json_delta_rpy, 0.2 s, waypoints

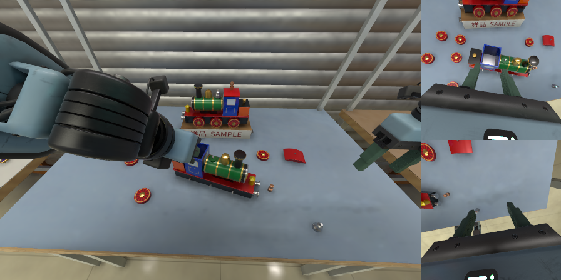R 441 -363 180, 0 1 -100, 0 -100 -1, 70. L 460 72 195, 58 -18 -80, -31 -95 -1, 46. Base. Camera 223 3 448, 73 3 -69, 4 -100 0

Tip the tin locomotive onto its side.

{"right": {"position": {"x": 0.4, "y": 0.2, "z": -0.2}, "grip": 0.64}, "left": {"position": {"x": 1.0, "y": 0.0, "z": -8.0}, "grip": 0.63}}
